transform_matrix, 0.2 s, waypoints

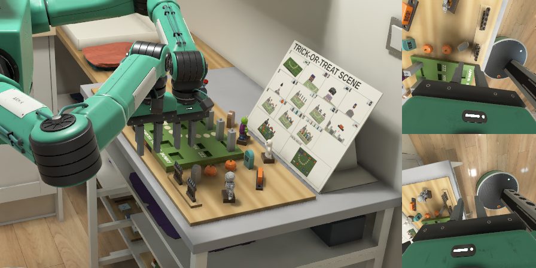R 419 -275 1007, 0 0 -100, -97 -26 0, 27. L 526 -87 918, 0 1 -100, -97 -26 0, 27. Base. Camera 294 -1576 1709, 16 88 -45, 99 -16 5
right matrix: 0.257 -0.966 0.004 0.419 -0.966 -0.257 0.003 -0.275 -0.002 -0.005 -1.000 1.007; gripper: 0.027
left matrix: 0.257 -0.967 0.003 0.526 -0.967 -0.257 0.005 -0.087 -0.004 -0.005 -1.000 0.918; gripper: 0.027
base: 0.000 0.000 0.000

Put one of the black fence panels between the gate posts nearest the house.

right matrix: 0.257 -0.966 0.004 0.419 -0.966 -0.257 0.002 -0.274 -0.001 -0.005 -1.000 1.007
left matrix: 0.268 -0.963 -0.003 0.513 -0.963 -0.268 -0.005 -0.106 0.004 0.004 -1.000 0.898
